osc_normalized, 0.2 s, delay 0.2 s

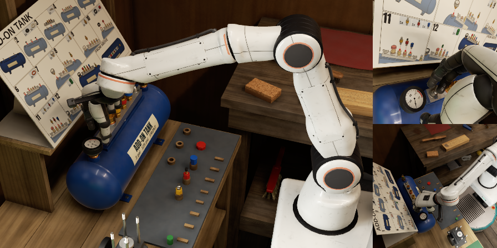R 695 -22 275, 0 0 -100, 63 -77 0, 52, tips 20 28 176, 35 101 178, 8 101 178, -15 61 80, -32 60 73. Base. Camera 187 1088 1263, 18 -76 -63, -97 -24 1

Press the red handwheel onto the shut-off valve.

[-0.234, -0.215, -0.045, 0.002, 0.005, -0.033, 0.26, 0.000, 0.007, 0.002, 0.000, 0.000, 0.000, 0.000, 0.000, 0.000, 0.000, -0.007, 0.017, 0.000, -0.003, 0.009, 0.000, 0.000, 0.000]
